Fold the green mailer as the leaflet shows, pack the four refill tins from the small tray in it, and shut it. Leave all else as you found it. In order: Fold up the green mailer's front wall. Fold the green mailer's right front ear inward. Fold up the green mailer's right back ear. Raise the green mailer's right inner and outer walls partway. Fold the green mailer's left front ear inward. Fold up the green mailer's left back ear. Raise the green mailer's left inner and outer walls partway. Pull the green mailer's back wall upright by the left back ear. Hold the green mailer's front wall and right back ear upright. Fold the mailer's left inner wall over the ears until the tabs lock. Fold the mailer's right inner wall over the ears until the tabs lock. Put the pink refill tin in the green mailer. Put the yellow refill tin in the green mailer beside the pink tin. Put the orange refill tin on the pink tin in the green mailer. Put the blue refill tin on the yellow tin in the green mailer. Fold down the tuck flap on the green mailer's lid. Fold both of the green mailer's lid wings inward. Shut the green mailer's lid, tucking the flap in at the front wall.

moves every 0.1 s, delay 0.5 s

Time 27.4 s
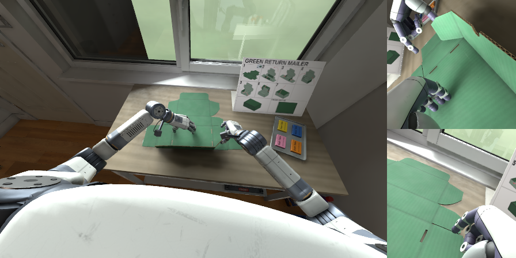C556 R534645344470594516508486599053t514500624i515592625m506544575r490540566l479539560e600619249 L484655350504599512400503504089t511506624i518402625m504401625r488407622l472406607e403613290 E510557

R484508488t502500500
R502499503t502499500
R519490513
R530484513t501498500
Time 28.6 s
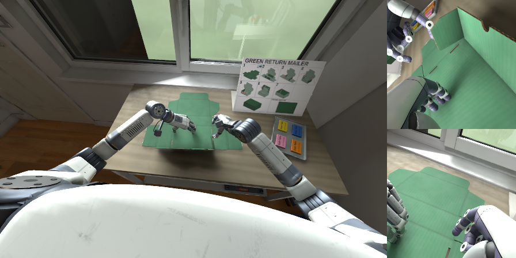C556 R524640347460591506497492600039t516509620i515582616m506544575r490540566l479539560e598618259 L484655350504599512400503504089t511506624i518402625m504401625r488407622l472406607e403613290 E510557

R508500513507472498500m500500501r500500501l500500501
R508505515507473497500
R508508516507473497500
R508511517507472497500
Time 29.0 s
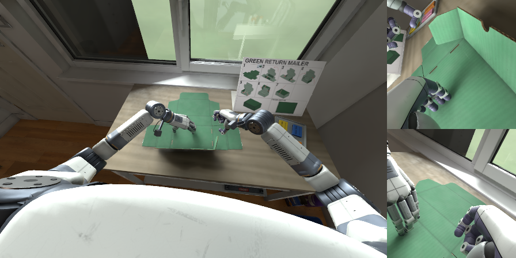C556 R527634347463593502464484592029t516517607i516578608m506544575r490540566l479539560e609607264 L484655350504599512400503504089t511506624i518402625m504401625r488407622l472406607e403613290 E510557

R508512517507472497500
R508513517508472497500
R508514518508472497500
R508517519507473497500
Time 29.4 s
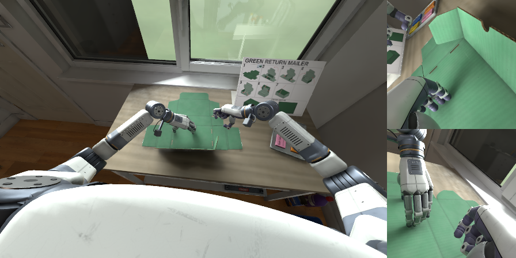C556 R531632351468595497427477565027t516518606i516576608m506544574r490540566l479539560e611599272 L484655350504599512400503504089t511506624i518402625m504401625r488407622l472406607e403613290 E510557

R507522521507476497500
R506529521506480497500
R505531519503487498500
R503529515
